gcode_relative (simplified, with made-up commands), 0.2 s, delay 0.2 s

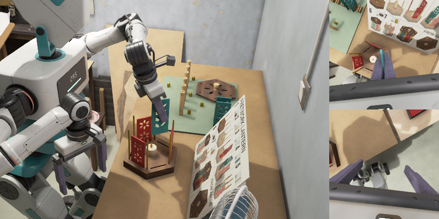R 319 -299 148, 0 0 -100, -50 -87 0, 128. L 492 -54 247, 27 21 -94, 62 -79 0, 3. Base. Camera 735 -1008 948, -20 80 -56, 96 27 4

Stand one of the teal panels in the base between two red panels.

T2 G91 G1 X0.1 Y-0.2 Z-31.0 A0.0 B0.0 C0.0 S0.0
